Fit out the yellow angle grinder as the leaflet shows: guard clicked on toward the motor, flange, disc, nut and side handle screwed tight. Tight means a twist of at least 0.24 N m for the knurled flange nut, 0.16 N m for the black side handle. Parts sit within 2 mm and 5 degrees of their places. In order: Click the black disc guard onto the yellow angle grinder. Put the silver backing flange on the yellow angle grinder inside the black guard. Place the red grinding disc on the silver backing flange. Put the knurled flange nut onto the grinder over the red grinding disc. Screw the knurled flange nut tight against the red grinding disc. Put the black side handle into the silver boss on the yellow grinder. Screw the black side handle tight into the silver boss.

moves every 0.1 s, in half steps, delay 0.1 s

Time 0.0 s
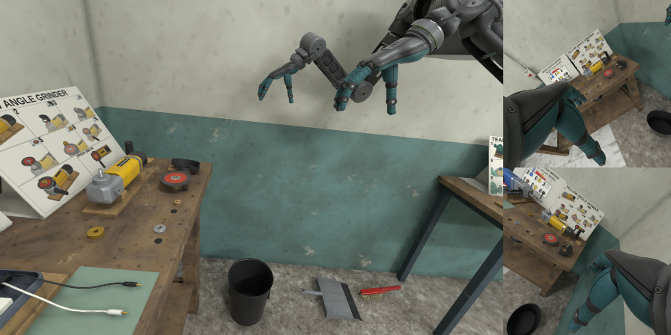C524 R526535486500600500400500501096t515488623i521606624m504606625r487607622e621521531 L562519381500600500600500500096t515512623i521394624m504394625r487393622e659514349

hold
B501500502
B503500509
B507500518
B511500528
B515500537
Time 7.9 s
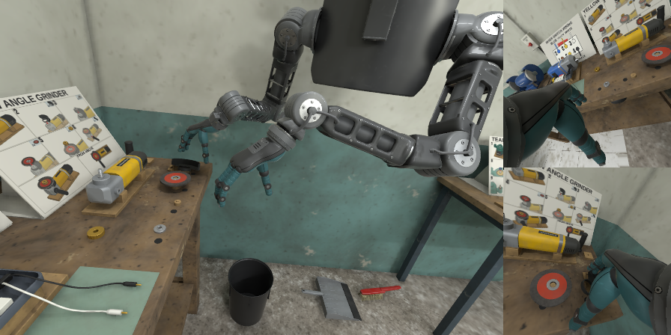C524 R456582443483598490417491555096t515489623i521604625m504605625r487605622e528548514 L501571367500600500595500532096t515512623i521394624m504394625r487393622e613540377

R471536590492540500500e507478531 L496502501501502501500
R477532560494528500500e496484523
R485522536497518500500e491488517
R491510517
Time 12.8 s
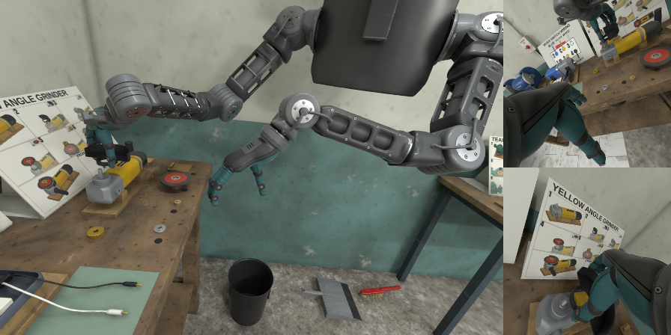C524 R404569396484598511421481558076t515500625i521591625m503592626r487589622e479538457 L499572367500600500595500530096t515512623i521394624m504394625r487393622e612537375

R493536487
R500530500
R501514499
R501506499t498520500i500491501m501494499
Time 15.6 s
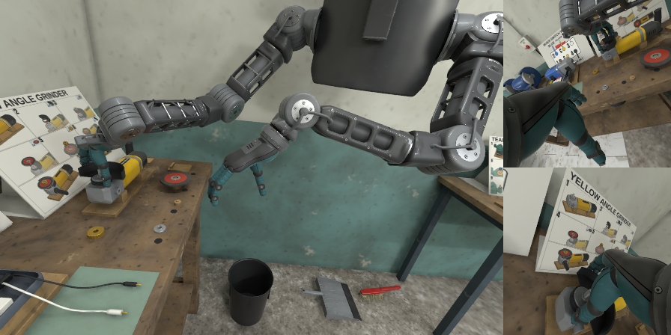C524 R403581392485598509419483557084t515497624i521596625m504597625r487596622e481537451 L499572367500600500595500530096t515512623i521394624m504394625r487393622e612537375

hold
R500498500
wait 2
Rt500506500i500495500m500495500r500495500
hold
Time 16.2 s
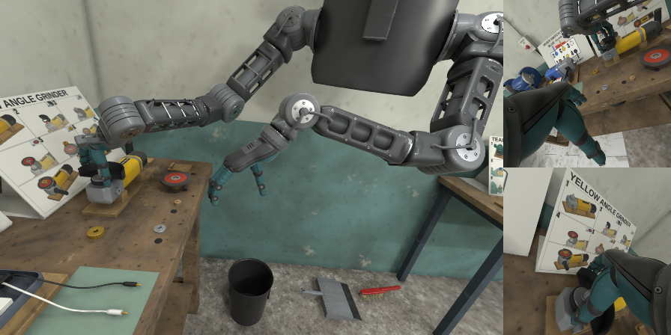C524 R403580392485598509419483557086t515496624i521597625m504597625r487597622e481537451 L499572367500600500595500530096t515512623i521394624m504394625r487393622e612537375

Rt500505500i500495500m500495500r500495500
Rt500502500i499500500m500499500r500495500
Rt501517501i499492501m500496500
Rt502533499i499483501m500491500
Rt502544494i500476499m500487499
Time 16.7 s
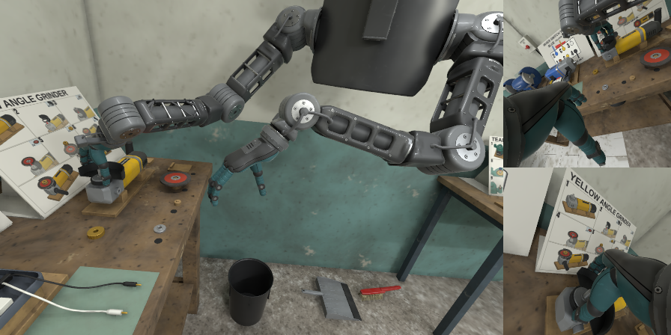C524 R403580392485598509419483557077t515501624i521592626m504593625r487590622e481537451 L499572367500600500595500530096t515512623i521394624m504394625r487393622e612537375

Rr501493500
R499502501i499476499m501487499
R499506501
R500510500
R500512500
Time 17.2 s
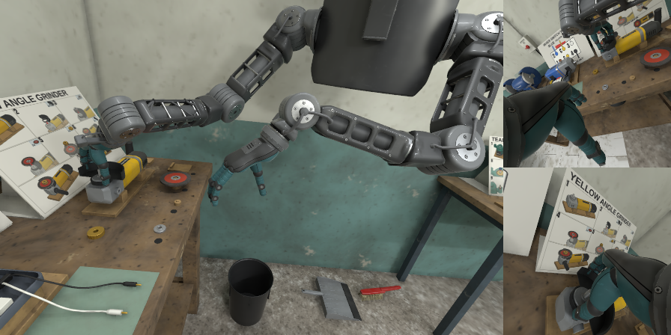C524 R403581392485599509419483557075t515502625i521591626m504592625r487589622e481537451 L499572367500600500595500530096t515512623i521394624m504394625r487393622e612537375

R500512500
L500500500
R500508503
R500504503
R500500503
R499496501
hold
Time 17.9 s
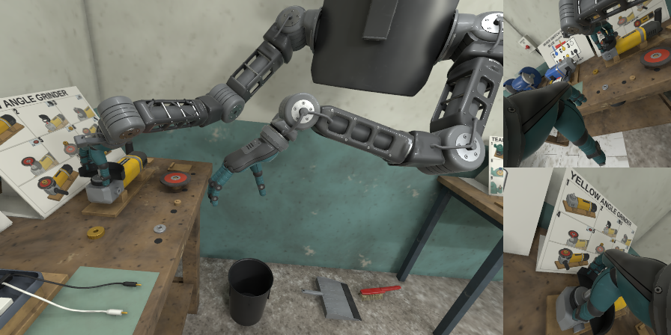C524 R403581392486599509419484557075t515502625i521591626m504592625r487589622e481537450 L499572367500600500595500530096t515512623i521394624m504394625r487393622e612537375

hold
R500496500
Rt501533497i500483500m500491499r500495500
Rt500511500i500494500m500497500r500498500
Rt500499500i500501500m500501500r500501500
Rt500497500i499503500m500503500r500504500
Rt500496500i499505500m500505500r500506500
Rt500493500i500507500m500508500r500511500
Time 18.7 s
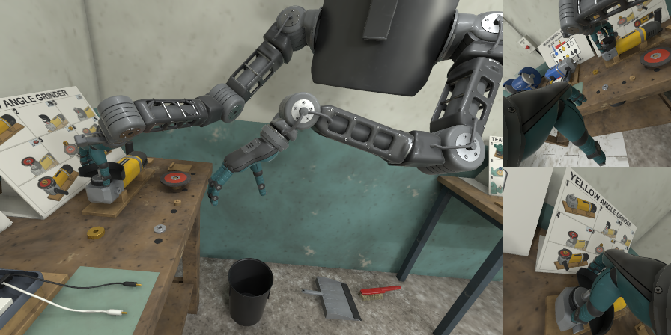C524 R403580392485599509419483557081t515498624i521594626m504595625r487591622e481537451 L499572367500600500595500530096t515512623i521394624m504394625r487393622e612537375

Rt500495500m500505500
hold
R500498500
R500486500
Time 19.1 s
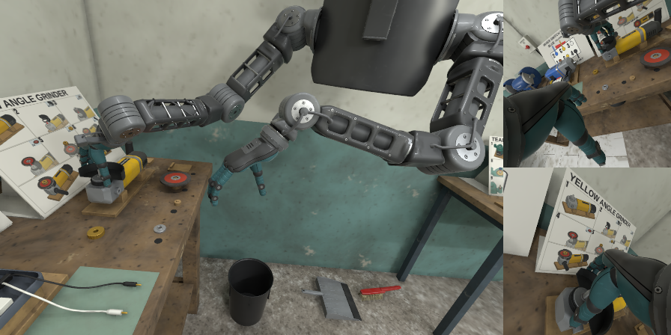C524 R403580392485598509419483557093t515493624i521600625m504600625r487601622e481537450 L499572367500600500595500530096t515512623i521394624m504394625r487393622e612537375

R499470501
R499458501
R500458500e487490504
R501468499e489492502
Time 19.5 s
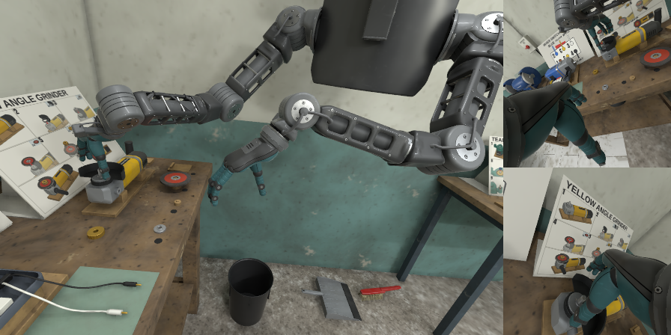C524 R403574392485598509419483557093t515493624i521600625m504600625r487601622e480537451 L499572367500600500595500530096t515512623i521394624m504394625r487393622e612537375

R500480500
R500492500
R500496500
hold
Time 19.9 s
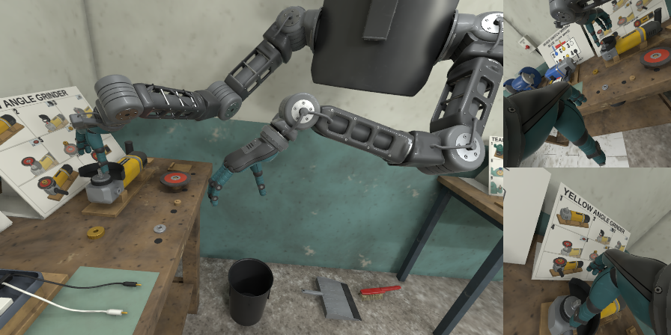C524 R403570392485598509419483557093t515493624i521600625m504600625r487601622e479536452 L499572367500600500595500530096t515512623i521394624m504394625r487393622e612537375

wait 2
Rm500499500
Rt499499500i498502500m500486499r500493500
Rt500497499i496504499m501458484r500464493
Rt500496499i495504499m502448461r502444471
Rt500496499i496503499m502464455r503454452
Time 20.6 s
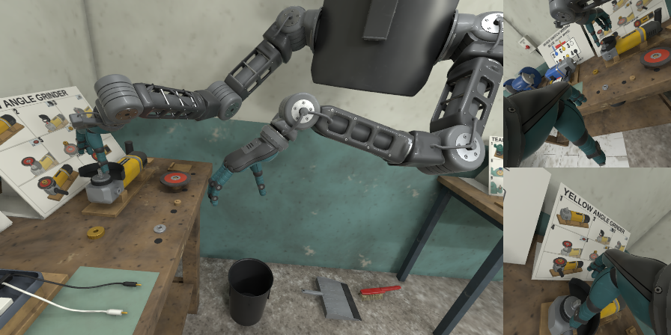C524 R403570392485598509419483557085t515492624i519603625m504581622r487587621e479536451 L499572367500600500595500530096t515512623i521394624m504394625r487393622e612537375

Rm502486467r503478454
Rm501497486
hold
hold
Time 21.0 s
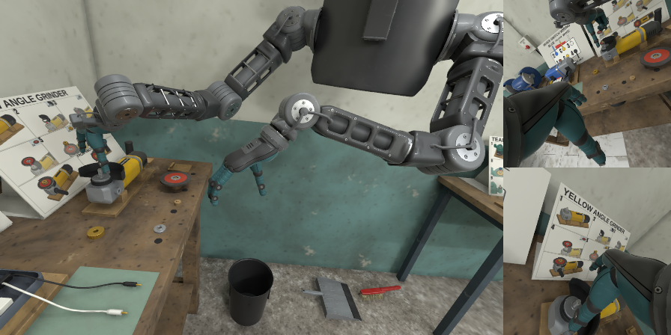C524 R403570392485598509419483557072t515488623i515606624m506544576r490541569e479536451 L499572367500600500595500530096t515512623i521394624m504394625r487393622e612537375

R532500490500482494500t500511501i500484500r500500499 L520490522
R567500481500464489500i500482499 L544480544
R601502474501448486500t500513500i500485494 L567472563
R613504469501440486500t500510496i501486484 L572470569
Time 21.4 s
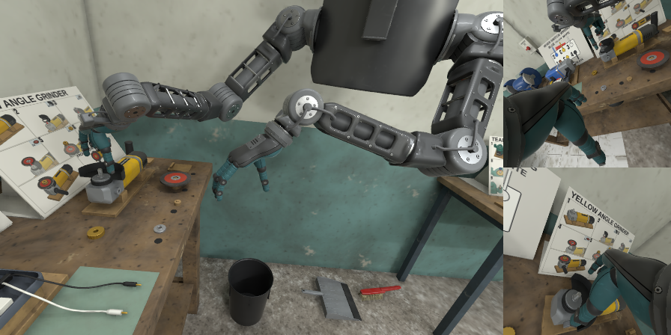C524 R409570390488599508413486547056t515497624i515591624m506544575r490540566e480538455 L502569371499600500595501530096t515512623i521394624m504394625r487393622e615539375

R615506465498436486500t500512489i501489486e519526562 L568466568
R612520467498436486500t501512484i500496492 L563470562
R593554474498446489500t501510486i500498497 L545478546
R574586477497460491500t499503499m500500499 L529488528
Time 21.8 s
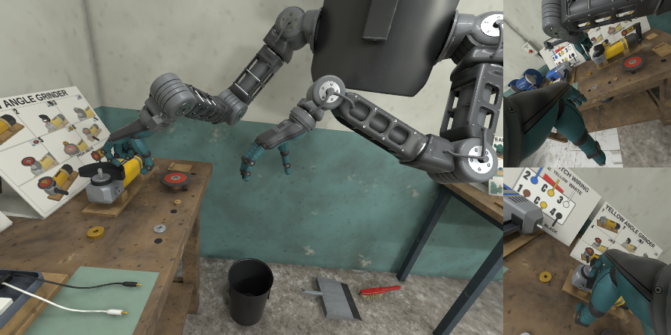C524 R432572384495600503400494506033t516512614i516577609m506543575r490540566e484544467 L516563384499600500595501530096t515512623i521394624m504394625r487393622e625544377

R557598482496468493500t499507502i501491496m500500497r500500498 L511494512
R549588485497474494500t499501499i500498499m500500499r500499500 L504498504
R534564490496480496500t501509495i501493498m500500499r500500499
R521540494497488497500t500498496i499504502m500500502r500500501
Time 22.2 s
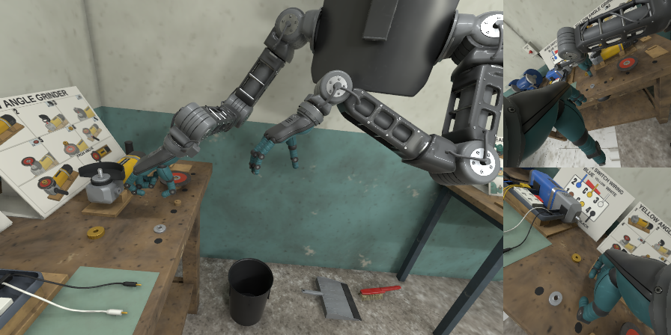C524 R445589380499600501402499481023t515519610i517571606m506544573r490540565e490548473 L520562388500600500595500530096t515512623i521394624m504394625r487393622e627545378

R509518497t501498499i500502501m500500501
Rt500497500i499505502
hold
hold
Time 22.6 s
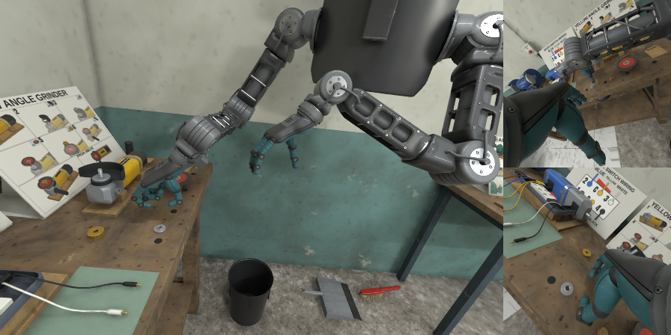C524 R448595379500600500403500476025t516519607i517574607m506543574r490540566e492549475 L520562388500600500595500530096t515512623i521394624m504394625r487393622e627545378

hold
R503514489
R504528477e501500480
R507542469500498500500
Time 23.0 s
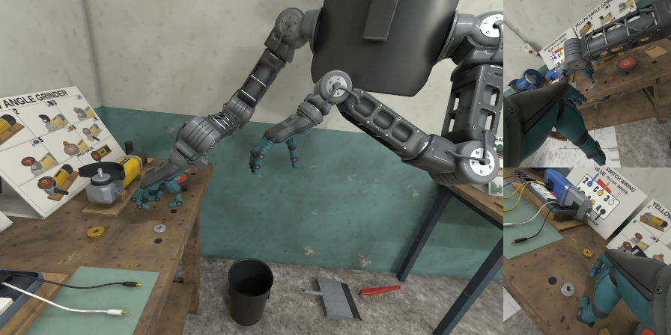C524 R449596377500600500403500476025t516519607i516575608m506543574r490540566e492549474 L520562388500600500595500530096t515512623i521394624m504394625r487393622e627545378

R505544470
R505540482
R503532492
R500526497
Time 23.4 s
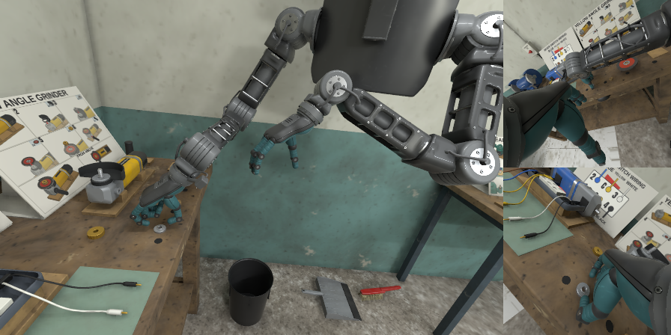C524 R450605373500600500403500475025t516519607i516575608m506543574r490540566e493549469 L520562388500600500595500530096t515512623i521394624m504394625r487393622e627545378

R499522499
R500516500
R500510500
hold
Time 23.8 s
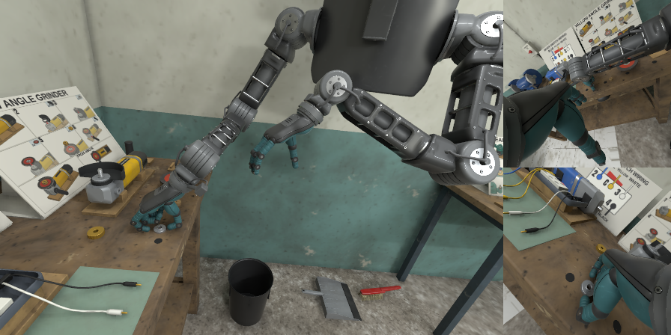C524 R449608372500600500403500475025t516519607i516575607m506543574r490540566e494550468 L520562388500600500595500530096t515512623i521394624m504394625r487393622e627545378

R501506501
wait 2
R501504501t501505500i501495501
R501502501
hold
R504502502i500495500
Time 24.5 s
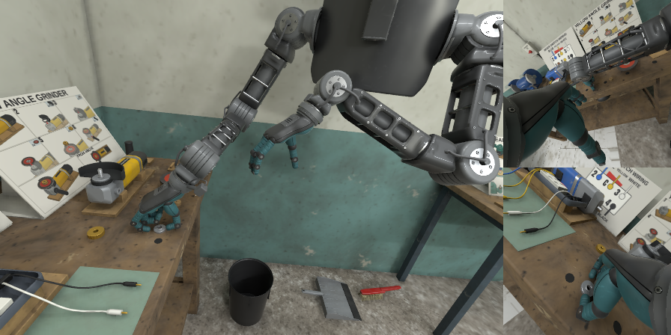C524 R449608372500600500403500475020t517522607i517571608m506543574r490540566e494550468 L520562388500600500595500530096t515512623i521394624m504394625r487393622e627545378

Rt500502500i500495500
Rt500502500i500495500
R500498500t500499500i500499500
R500494500t500501499i500498499m500500499r500500499
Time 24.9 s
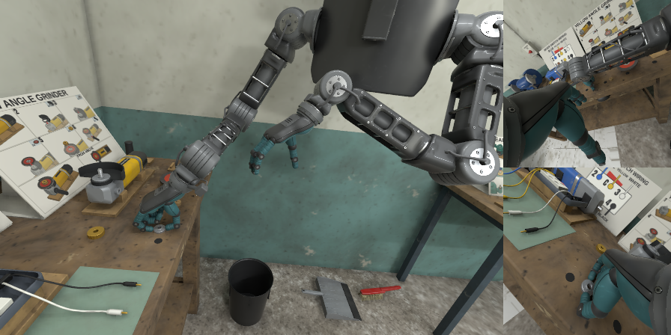C524 R449608372500600500403500475015t517525607i517566608m506543574r490540566e494550468 L520562388500600500595500530096t515512623i521394624m504394625r487393622e627545378

R500486500t500503498i500497498m500500497r500500497
R499478501
R491464503500504500500t500504499i500496499m500500497r500500497
R483448508500510500500t500503499i501495499m500500497r500500497
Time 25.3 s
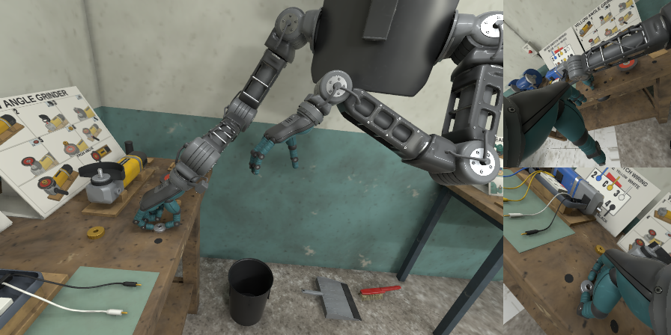C524 R450606372500600500403500475014t517526606i517566607m506544572r490540564e494550468 L520562388500600500595500530096t515512623i521394624m504394625r487393622e627545378

R470420512500518500500m500500497
R458402517500524500500m500500497r500500497e475484491
R444396522501530499500m500500497r500501498
R432402527503536500500r500501498
